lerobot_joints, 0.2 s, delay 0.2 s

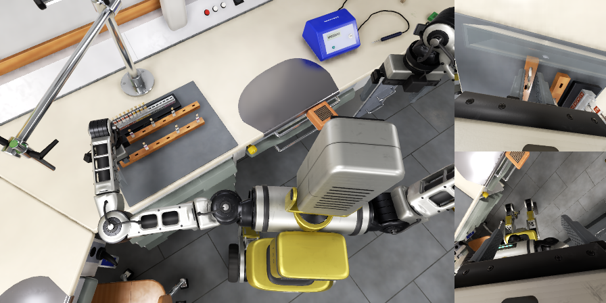R joints 169 28 -124 80 -27 115 -134, 295 -172 427, 0 0 -100, 0 -100 0, 110. L joints 102 106 -93 93 -93 99 -69, 261 599 55, -1 0 -100, 83 56 0, 20. Torso joints 355. Base. Camera -135 212 1033, 40 1 -92, 3 -100 0
{"right_j1.pos": 169.3, "right_j2.pos": 27.9, "right_j3.pos": -123.6, "right_j4.pos": 80.3, "right_j5.pos": -26.8, "right_j6.pos": 115.0, "right_j7.pos": -134.4, "right_grip.pos": 100, "left_j1.pos": 102.4, "left_j2.pos": 105.8, "left_j3.pos": -93.0, "left_j4.pos": 92.7, "left_j5.pos": -93.1, "left_j6.pos": 99.3, "left_j7.pos": -69.4, "left_grip.pos": 18, "t1.pos": 354.7, "forward.pos": 0.0, "left.pos": 0.0, "turn_left.pos": 0.0}

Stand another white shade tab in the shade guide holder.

{"right_j1.pos": 169.3, "right_j2.pos": 27.9, "right_j3.pos": -123.6, "right_j4.pos": 80.3, "right_j5.pos": -26.8, "right_j6.pos": 115.0, "right_j7.pos": -134.4, "right_grip.pos": 100, "left_j1.pos": 102.1, "left_j2.pos": 106.0, "left_j3.pos": -93.3, "left_j4.pos": 92.9, "left_j5.pos": -93.0, "left_j6.pos": 98.6, "left_j7.pos": -69.4, "left_grip.pos": 18, "t1.pos": 354.7, "forward.pos": 0.0, "left.pos": 0.0, "turn_left.pos": 0.0}
